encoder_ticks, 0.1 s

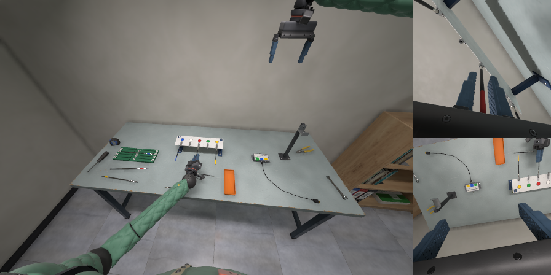R joints 124 47 -107 92 -67 97 -136, 800 -298 741, 0 0 -100, 0 100 0, 110. L joints 9 23 -39 98 -59 -33 124, 788 103 118, 99 -11 -7, 4 77 -64, 20. Torso joints 915. Camera 147 1 881, 74 3 -67, 4 -100 0
3457,2579,831,3098,1283,3154,497,110,2152,2311,1599,3164,1373,1673,3458,20,915

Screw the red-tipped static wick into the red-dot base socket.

3457,2578,831,3097,1283,3154,497,110,2149,2307,1607,3162,1362,1682,3486,0,915
